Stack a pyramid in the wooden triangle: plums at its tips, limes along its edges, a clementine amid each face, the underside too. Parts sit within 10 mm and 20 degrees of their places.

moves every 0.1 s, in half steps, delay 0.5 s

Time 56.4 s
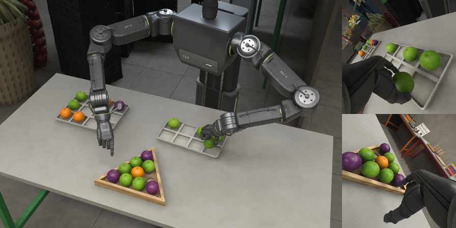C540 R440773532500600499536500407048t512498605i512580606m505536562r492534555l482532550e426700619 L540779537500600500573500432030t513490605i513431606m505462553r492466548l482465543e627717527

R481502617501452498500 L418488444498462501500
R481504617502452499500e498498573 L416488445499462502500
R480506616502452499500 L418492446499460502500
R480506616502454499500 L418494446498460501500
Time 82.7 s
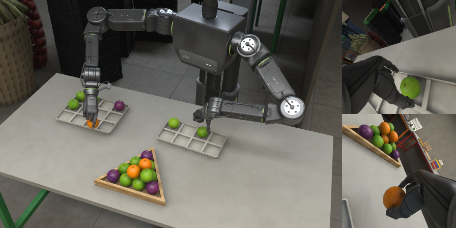C540 R423768555485599493512495401032t513508605i513566605m505538553r492534548l482534544e421696646 L540781567500600500542500409047t513501605i512420605m505463562r492467555l482467550e617725524

R599496393501544487500
R597504394501544489500t502512499i500490499r500501499l500501499e572526364
R593516401502542491500e584524369
R573534421502534493500
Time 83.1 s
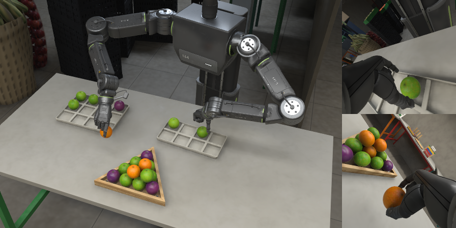C540 R439766536491599496486495401032t513508605i513566605m505538553r492534548l482534544e424700626 L540781567500600500542500409047t513501605i512420605m505463562r492467555l482467550e617725524

R550550449501522496500 L501498502
R525550477
R509542493499504498500
R501524502t499511499i501488499r500501499
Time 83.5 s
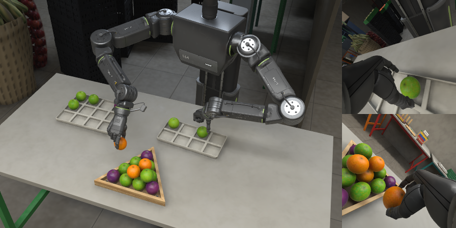C540 R456766518497600499461498408032t514508605i513567605m505538553r492535548l482534543e434704604 L540781567500600500542500409047t513501605i512420605m505463562r492467555l482467550e617725524

hold
R499502502
hold
hold
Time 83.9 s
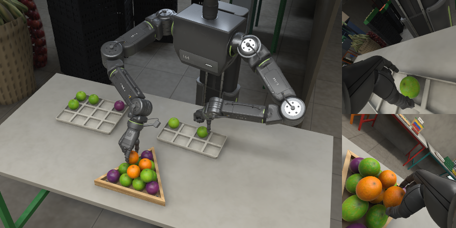C540 R465774509500600500450500414032t514508605i512567605m505538553r492535547l482535543e443710595 L540781567499600500542500409047t513501605i512420605m505463562r492467555l482467550e617725524

hold
hold
R499498504
R497498505
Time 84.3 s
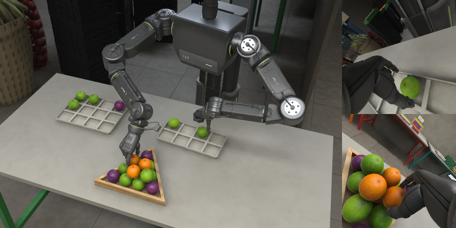C540 R464776509500600500450500414032t513508605i512567606m505538553r492536547l482535543e443711595 L540781567499600500542500409047t513501605i512420605m505463562r492467555l482467550e617725524

hold
R497498505
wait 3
R499500502t500509500i502491499
R499502502t500503500i501497500
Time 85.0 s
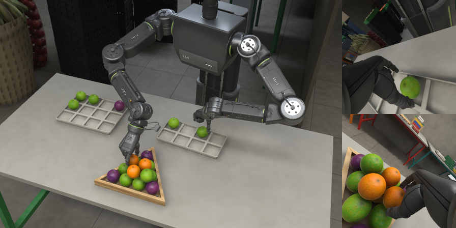C540 R464776509500600500450500414032t513508605i512567606m505538553r492536547l482535543e443711595 L540781567499600500542500409047t513501605i512420605m505463562r492467555l482467550e617725524

Rt500499500i500501500
Rt500499500
R501500502t500499500i499502500
R501498502t500498500i499502500
R501488502t500495500i500507500m500500501r500499501l500500501
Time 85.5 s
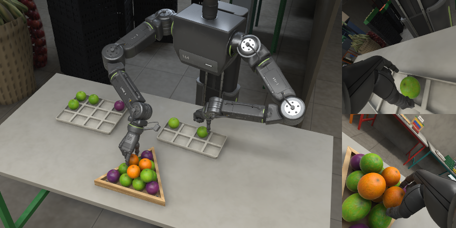C540 R464776509500600500450500414033t513507605i513567606m505538553r492536547l482535543e443711595 L540781567499600500542500409047t513501605i512420605m505463562r492467555l482467550e617725524

R499474504t500491500i501511500m500499505r500497503l501498502
R496454514500498500500t500494500m500500505r500499505l500498504
R487440529500492500500t500498500m500500505r500499504l500499503
R473446559500482500500i500501500m500500505e446462559
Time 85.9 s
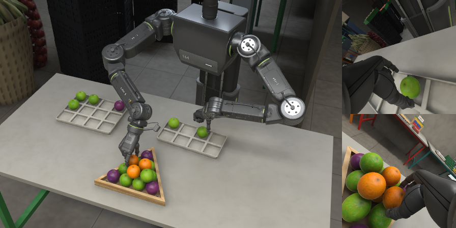C540 R464777509500600500450500414037t513505605i512570606m505538553r492536547l482535543e443711595 L540781567499600500542500409047t513501605i512420605m505463562r492467555l482467550e617725524

R457460591500472500500r500501503l500500501e430466590
R447480615500466500500r500501503l500500501e424470615
R443490622500462500500m500500501l500500501
R441500624502462499500l501500501
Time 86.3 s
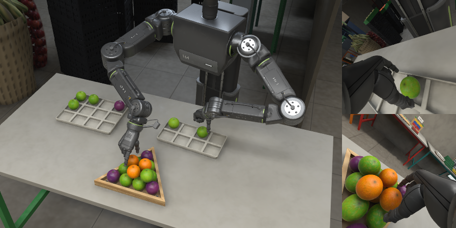C540 R463771511500600500451500413048t513498605i513580606m505537558r492534551l482533546e440708597 L540781567499600500542500409047t513501605i512420605m505463562r492467555l482467550e617725524

R443504624502462499500r500499501l501500503
R443508624501462498500l500500501
R443508624499460498500l500500501e476478638
R443510624499460498500
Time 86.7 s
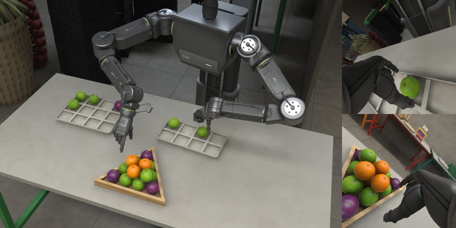C540 R454765529499600499469499405048t513498605i513581606m505537562r492534554l482533548e428703614 L540781567499600500542500409047t513501605i512420605m505463562r492467555l482467550e617725524

R443512624500462500500l500500501
R443514624502462499500
R443516622502462499500
R443516622502462499500
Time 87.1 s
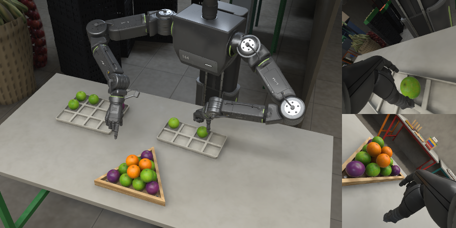C540 R445767547500600500488500401048t513498605i513581606m505537562r492534555l482533549e421700638 L540781567499600500542500409047t513501605i512420605m505463562r492467555l482467550e617725524

R442516620500462500500
R443518622500462500500
R443520622500462500500
R443520622500460500500
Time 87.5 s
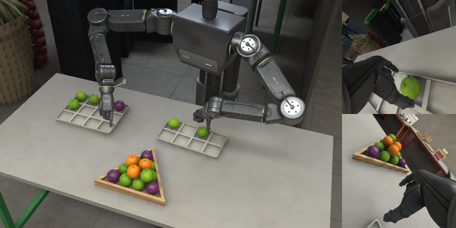C540 R436769568500600500511500401048t513498605i513581606m505537562r492533555l482533550e422697659 L540781567499600500542500409047t513501605i512420605m505463562r492467555l482467550e617725524

R443522622500460500500
R444522619500462500500
R444524619502462499500
R444526619502462499500
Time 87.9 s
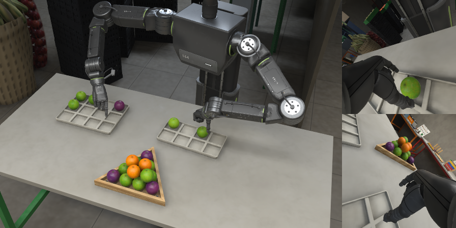C540 R426772588500600500532500405048t513498605i513581606m505537562r492533555l482533550e426698676 L540781567500600500542500409047t513501605i512420605m505463562r492467555l482467550e617725524

R446528617502462499500
R453526600500468500500
R464522579500476500500
R478514548
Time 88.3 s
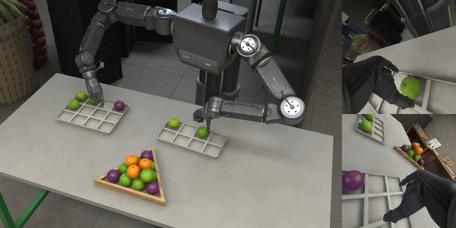C540 R416776608500600499553499415048t513498605i513581606m505537562r492533555l482533550e431697685 L540781567500600500542500409047t513501605i512420605m505463562r492467555l482467550e617725524

R492506523502494501500
hold
hold
R502498501
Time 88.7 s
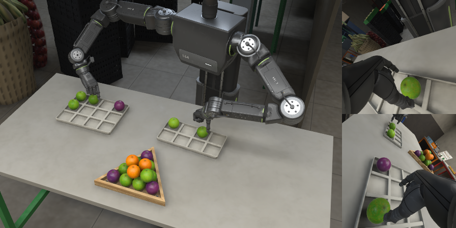C540 R408780625500600499568499427048t513498605i513581606m505537562r492533555l482533550e432698687 L540781567500600500542500409047t513501605i512420605m505463562r492467555l482467550e617725524

hold
hold
hold
R504500499
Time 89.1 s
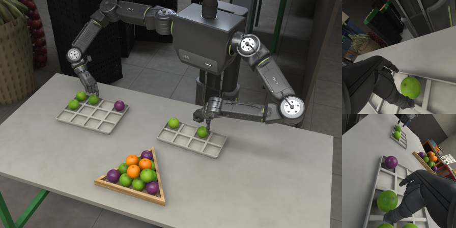C540 R406781628500600500570500429048t513498605i513581606m505537562r492533555l482533550e432698687 L540781567500600500542500409047t513501605i512420605m505463562r492467555l482467550e617725524

hold
hold
R504498501
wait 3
R502528499t499504500i500496500
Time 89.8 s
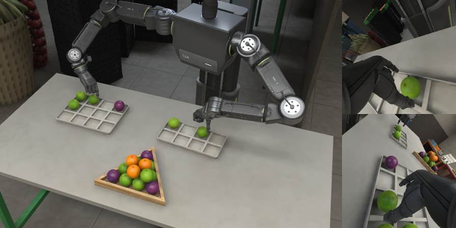C540 R407781628500600500570500429048t513498605i513581606m505537562r492533555l482533550e432698686 L540781567500600500542500409047t513501605i512420605m505463562r492467555l482467550e617725524

R502556499t499510500i500491500
R502560499t500510500i500490500
R502540499t500509499i500491499
R502518501t500498500i500502500
Rt500502500i500499500m500500499r500500499l500500499
Rt501507500i501493500m500500498r500500498l500500498
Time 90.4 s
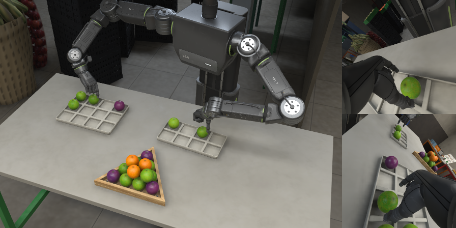C540 R407785628500600500570500428041t512503605i513576606m505537562r492533555l482533550e431699685 L540781567500600500542500409047t513501605i512420605m505463562r492467555l482467550e617725524

Rt501512499i501488499m500500497r500500497l501500498
Rl501500498
Rt501514499i501488499m500500497r500500498l501500498
R502494501t500513499r500500498l500500498
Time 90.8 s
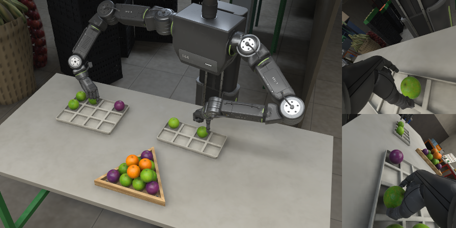C540 R407790628500600500570500428035t512507605i512572606m505537561r492533555l482533550e429700682 L540781567500600500542500409047t513501605i512420605m505463562r492467555l482467550e617725524

R502488499i501488499m500500497r500500498l500500498
R505468496r500500498l500500498
R511446487
R528436459500498500500m500501498r499501498l500501498
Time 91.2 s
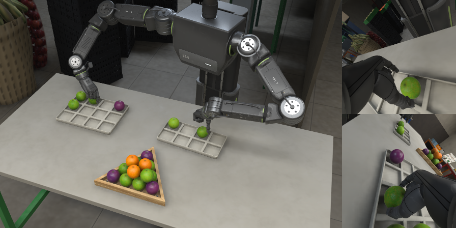C540 R407790628500600500570500428031t513509605i513569605m505537558r492533552l483533548e429700682 L540781567500600500542500409047t513501605i512420605m505463562r492467555l482467550e617725524

R548438428500496500500
R562448404500494500500
R569456391500494500500
R573462388499494498500t501513499r500501499l500501499e475498455
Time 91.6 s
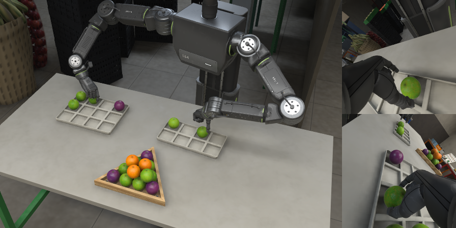C540 R407788627500600500570500428031t512510605i513568606m505537555r492533550l482533545e430699684 L540781567500600500542500409047t513501605i512420605m505463562r492467555l482467550e617725524

R573466388e469496442
R574470388499496498500
R573472388498494501500
R574474388498494501500
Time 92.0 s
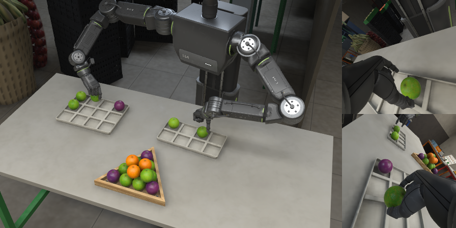C540 R414778615500600500572500430031t512510605i513568606m505538553r491534548l482534544e430698683 L540781567500600500542500409047t513501605i512420605m505463562r492467555l482467550e617725524

R573476388498494501500
R574478386e478492398
R574480386498496501500e483488386
R574482386498494501500
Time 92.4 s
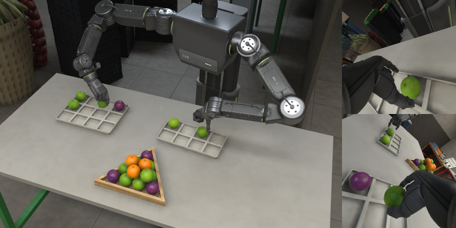C540 R428772594500600501574500432031t512510605i513569606m505538553r492535547l482535543e425697672 L540781567500600500542500409047t513501605i512420605m505463562r492467555l482467550e617725524

R574484388
R574486386499494498500
R574486386e513494376
R574490386498494501500
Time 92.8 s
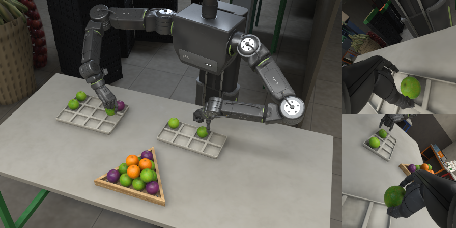C540 R438769577500600500576500434031t512510605i513569606m505538553r492535547l482535543e421696656 L540781567500600500542500409047t513501605i512420605m505463562r492467555l482467550e617725524

R572490386
R574496386498494501500
R574498386e550516380
R573508388498496499500e560518379
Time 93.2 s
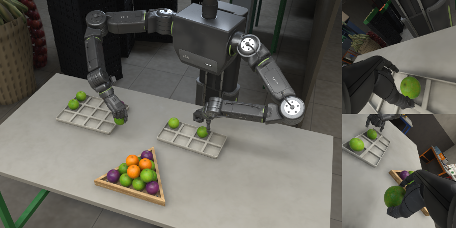C540 R452766555501600501578500437031t512510605i513569606m505538553r492535547l482535543e421695635 L540781567500600500542500409047t513501605i512420605m505463562r492467555l482467550e617725524

R569516391498496501500
R555536414498496501500
R538548442t502512498r500501499
R519550472
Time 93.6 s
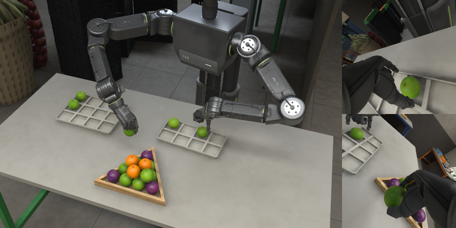C540 R463766538500600501580500440031t512510605i513569606m505538553r492535547l482535543e428696615 L540781567500600500542500409047t513501605i512420605m505463562r492467555l482467550e617725524

R506542490
R500526500
hold
hold
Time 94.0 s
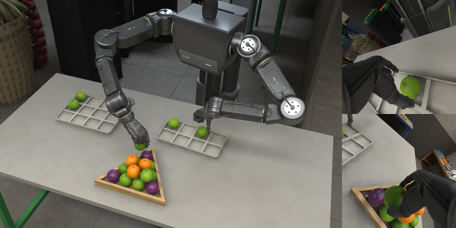C540 R474769520500600501581500442031t512510605i513569606m505538553r492535547l482535543e438701598 L540781567499600500542500409047t513501605i512420605m505463562r492467555l482467550e617725524

hold
hold
hold
R499498504
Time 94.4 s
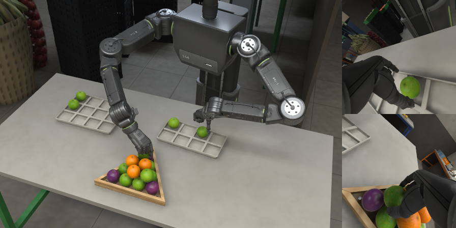C540 R476776518500600500581500442031t514510604i513569606m505538553r492536547l482535543e440705597 L540781567499600500542500409047t513501605i512420605m505463562r492467555l482467550e617725524

R497498505
hold
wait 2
R499502502t499509499i500491499
R499504502t500503500i500497500
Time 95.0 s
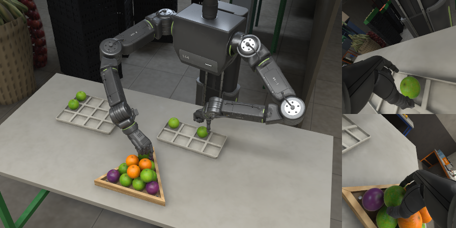C540 R475776518500600500581500442031t514510604i513569606m505538553r492536547l482535543e440705597 L540781567499600500542500409047t513501605i512420605m505463562r492467555l482467550e617725524

R499504502t500499500i500501500
Ri500501500
Rt500498500i500502500
R501496504t500498500i500502500
R501488504t500494500i500505500m500500501r500499501l500500501
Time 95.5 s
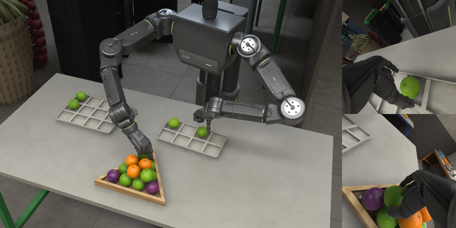C540 R475777518500600500581500442031t513510604i513569606m505538553r492536547l482535543e440706597 L540781567499600500542500409047t513501605i512420605m505463562r492467555l482467550e617725524

R499476504t500491500i500509500m500499504r500498503
R493454510i500507500m500498506r500499505l500498504
R483436521m500499506l500499503e477456521
R457438547500504500500m500500505r500500502l501499504e459452547
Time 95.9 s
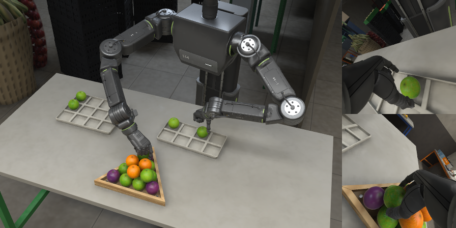C540 R475777518500600500581500442036t513507604i513572606m505538553r492536547l482535543e440706597 L540781567499600500542500409047t513501605i512420605m505463562r492467555l482467550e617725524

R434452575500508500500t499500500r500500502l501499503e446460573
R416474594500510500500e439478600
R409486604500510500500m500500501r500500502e443486607
R407496605502510499500r500500502l500500501e452494611
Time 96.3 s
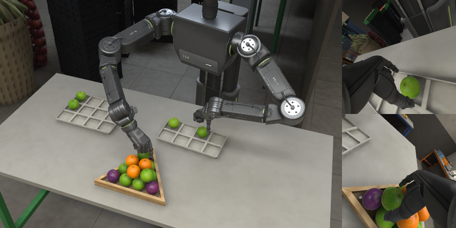C540 R474771519500600500581500442047t513498604i513580606m505536559r492534551l482534546e438702599 L540781567499600500542500409047t513501605i512420605m505463562r492467555l482467550e617725524

R407502605502510499500l500500501e460498611
R406506603502510499500e469500611
R407512605502510499500r500500501e476504608
R407512605502510499500e484508606
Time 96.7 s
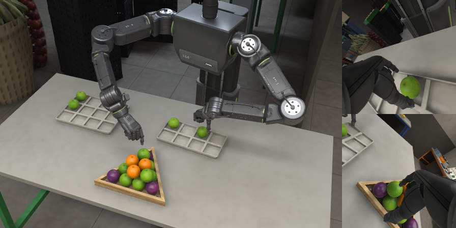C540 R462765532500600499578500438048t512498604i513580606m505536562r492534553l482533549e428696614 L540781567499600500542500409047t513501605i512420605m505463562r492467555l482467550e617725525

R408512603500510500500e490506598
R408514603500510500500
R408516603500510500500
R408518603502510499500
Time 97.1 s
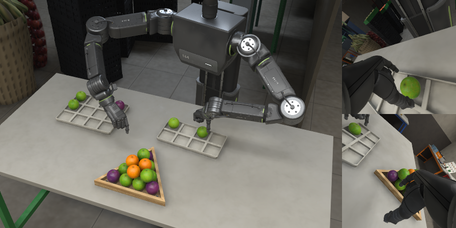C540 R444766552500600500574500433047t512498604i513580606m505536562r492534555l482533550e422696633 L540781567499600500542500409047t513501605i512420605m505463562r492467555l482467550e617725524

R408518603502510501500
R410520602502510501500
R410520602501510502500
R410520600500510500500e512502549
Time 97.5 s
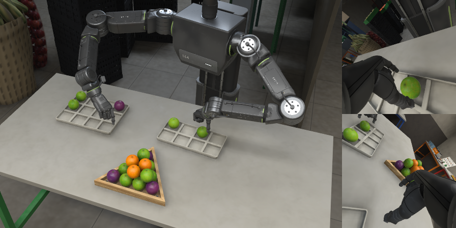C540 R428768569501600499570499428047t512498604i513580606m505536562r492534555l482533550e421697650 L540781567499600500542500409047t513501605i512420605m505463562r492467555l482467550e617725524

R410522600500510500500e508502535
R412522600502510499500
R412526600502510501500
R412526600501510502500
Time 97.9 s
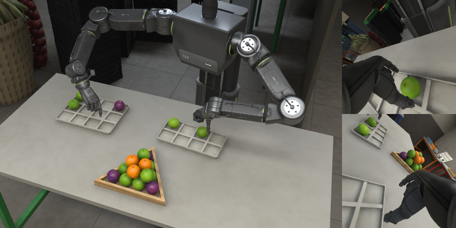C540 R414771584500600500566500425047t512498604i513580606m505536562r492534555l482533550e422699663 L540781567500600500542500409047t513501605i512420605m505463562r492467555l482467550e617725524

R415528597501510502500
R428526583501508502500
R447522563
R468512536
